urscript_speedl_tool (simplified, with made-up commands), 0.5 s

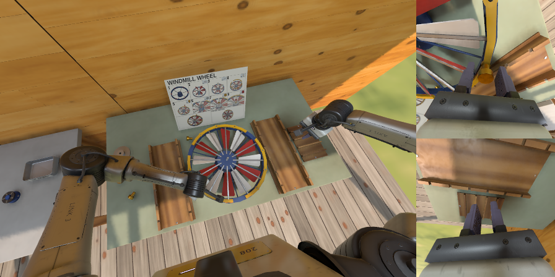R 441 608 264, -1 100 0, -56 0 83, 22. L -43 692 30, 0 100 0, -61 0 -79, 43. Base. Head -15 69. Camera 801, 0 93 36, 100 0 0

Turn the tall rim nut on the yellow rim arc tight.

right: speedl(in_tool([0.000, 0.000, 0.000, 0.00, 0.00, 0.00]), a=5)
right: rq_move(195)
left: speedl(in_tool([0.000, 0.000, 0.000, 0.00, 0.00, 0.00]), a=5)
left: rq_move(248)
set_base([0.000, 0.000, 0.000])
set_head([0.00, 0.00])
